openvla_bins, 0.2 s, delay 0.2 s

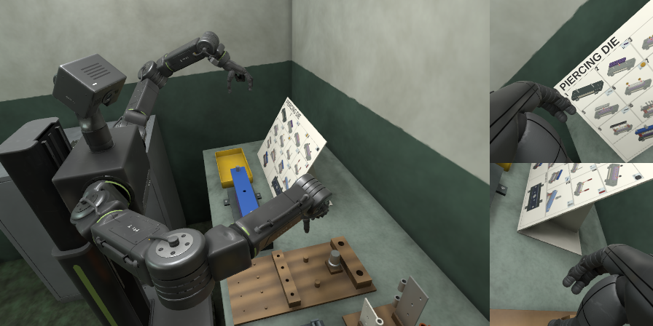R 173 161 755, 8 84 54, 35 -53 77, 37, tips 13 14 105, 20 64 105, 6 64 105, -8 34 56, -18 33 50. L -20 -291 1096, 9 84 54, -98 17 -11, 65, tips 13 0 104, 20 -78 105, 5 -78 105, -8 -34 56, -18 -33 50. Base. Camera 680, -9 -84 -54

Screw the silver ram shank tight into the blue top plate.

142 137 118 126 108 117 118 128 128 128 128 128 128 128 128 128 128 128 128 128 128 128 128 128 128 128 128 128 206 128 128 128 128 128 128 128 128 128 128 128 128 128 128 128 128 128 128
